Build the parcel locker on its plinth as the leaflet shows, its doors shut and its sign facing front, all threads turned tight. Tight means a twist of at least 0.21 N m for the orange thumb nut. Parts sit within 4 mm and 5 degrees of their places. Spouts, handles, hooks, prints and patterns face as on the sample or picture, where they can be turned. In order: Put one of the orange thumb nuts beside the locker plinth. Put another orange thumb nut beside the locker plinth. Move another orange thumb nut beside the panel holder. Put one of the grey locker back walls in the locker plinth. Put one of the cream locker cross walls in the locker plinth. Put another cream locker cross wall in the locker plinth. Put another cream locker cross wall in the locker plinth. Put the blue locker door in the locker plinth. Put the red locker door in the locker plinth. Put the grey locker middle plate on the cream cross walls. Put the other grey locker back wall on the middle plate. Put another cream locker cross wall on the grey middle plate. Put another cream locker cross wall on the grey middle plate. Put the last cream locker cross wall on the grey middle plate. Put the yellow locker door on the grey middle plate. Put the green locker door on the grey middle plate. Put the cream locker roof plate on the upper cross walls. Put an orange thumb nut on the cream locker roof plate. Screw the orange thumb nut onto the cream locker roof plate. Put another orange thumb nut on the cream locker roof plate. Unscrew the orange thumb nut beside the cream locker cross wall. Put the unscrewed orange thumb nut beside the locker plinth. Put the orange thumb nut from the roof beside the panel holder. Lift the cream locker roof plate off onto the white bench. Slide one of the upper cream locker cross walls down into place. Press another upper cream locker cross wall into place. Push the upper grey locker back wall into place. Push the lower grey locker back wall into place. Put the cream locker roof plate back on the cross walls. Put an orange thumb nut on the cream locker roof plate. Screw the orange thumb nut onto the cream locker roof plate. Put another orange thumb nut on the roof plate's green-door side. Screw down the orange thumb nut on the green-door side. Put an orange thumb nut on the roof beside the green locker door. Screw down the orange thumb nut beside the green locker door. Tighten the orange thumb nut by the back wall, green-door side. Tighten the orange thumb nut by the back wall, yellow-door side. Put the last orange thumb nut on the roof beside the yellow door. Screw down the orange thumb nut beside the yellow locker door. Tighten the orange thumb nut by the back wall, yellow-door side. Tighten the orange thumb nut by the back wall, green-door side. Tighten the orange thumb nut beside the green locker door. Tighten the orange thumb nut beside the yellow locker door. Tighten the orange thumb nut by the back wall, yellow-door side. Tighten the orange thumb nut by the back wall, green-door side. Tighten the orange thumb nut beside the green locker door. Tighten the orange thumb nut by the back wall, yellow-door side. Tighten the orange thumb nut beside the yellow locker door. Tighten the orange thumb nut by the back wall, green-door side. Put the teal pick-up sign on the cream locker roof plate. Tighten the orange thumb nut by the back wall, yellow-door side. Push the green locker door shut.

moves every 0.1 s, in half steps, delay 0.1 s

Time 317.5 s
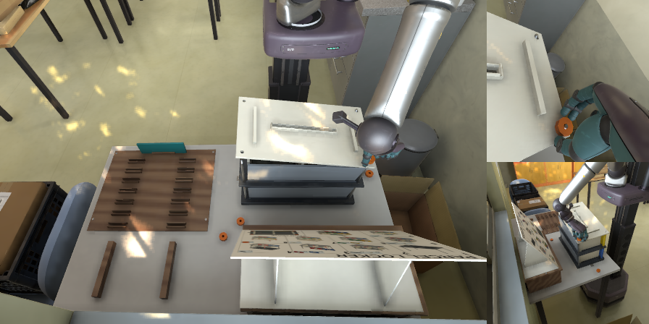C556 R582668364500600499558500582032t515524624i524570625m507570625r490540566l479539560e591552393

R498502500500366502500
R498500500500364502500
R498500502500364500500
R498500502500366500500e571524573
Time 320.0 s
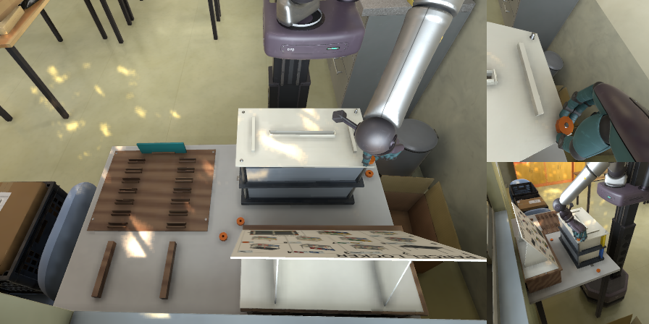C556 R581669363500600500587500550020t514529624i523564625m506563625r490540560l479539555e592551395

R500498502500638500500r500501498l500501498
R500498502498638498500e501454534
R500498502498636500500
R500498502498636500500t505519495r499501498l500501499e529466558
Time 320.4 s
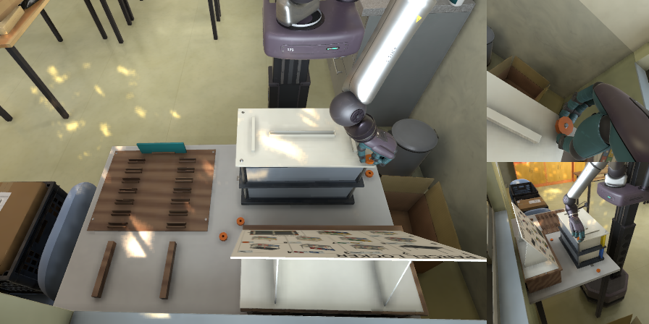C556 R582669363500600500596500474020t513529624i523563625m506563625r491540558l479540553e591543400

R498498502500636500500
R498498502500638500500e555480587
R498498504498638500500m500493497r500502499l500501499
R498498502498638500500
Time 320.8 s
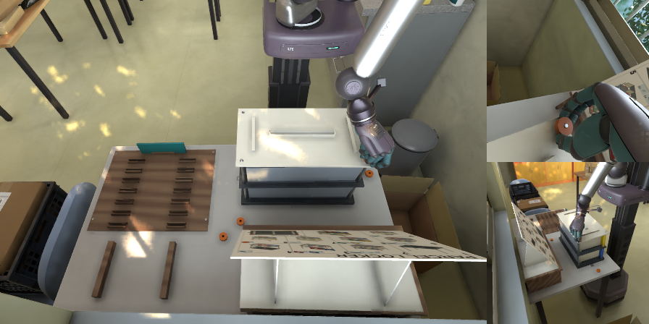C556 R581669363499600501550501413020t514528624i523563625m506562625r490541556l478541552e598539412

R498498504498638500500
R498500504498638500500
R498500504498638500500
R502498504498638500500e586606635
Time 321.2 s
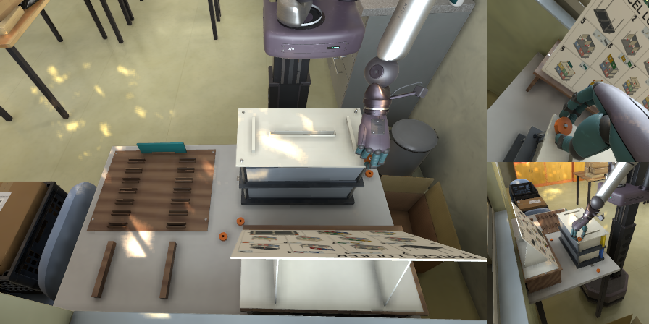C556 R581669363499600501473501404020t514528625i523563625m507562624r490543556l478542551e612545434

R502498502498636500500m499495498
R502498502498636500500
R502498502498636500500
R500498500500638500500
